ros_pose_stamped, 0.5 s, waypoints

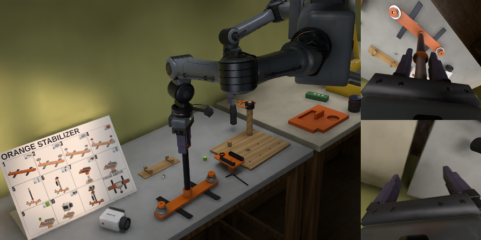R 395 -309 104, 0 0 -100, 0 100 0, 94. L 421 369 222, 0 0 -100, -1 100 0, 38. Base. Camera -32 1708 1049, 29 -84 -46, -95 -30 -6
right_pose: {position: {x: 0.3950, y: -0.3091, z: 0.1043}, orientation: {x: 0.000, y: -1.000, z: 0.000, w: 0.000}}
right_gripper: {position: 0.0940}
left_pose: {position: {x: 0.4211, y: 0.3686, z: 0.2217}, orientation: {x: 0.003, y: -1.000, z: 0.000, w: 0.000}}
left_gripper: {position: 0.0376}
base: {forward: 0.0000, left: 0.0000, turn_left: 0.000}

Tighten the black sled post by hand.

right_pose: {position: {x: 0.3952, y: -0.3088, z: 0.1040}, orientation: {x: 0.000, y: -1.000, z: 0.000, w: 0.000}}
left_pose: {position: {x: 0.4208, y: 0.3686, z: 0.2214}, orientation: {x: 0.188, y: -0.982, z: 0.000, w: 0.000}}
base: {forward: 0.0000, left: 0.0002, turn_left: 0.000}
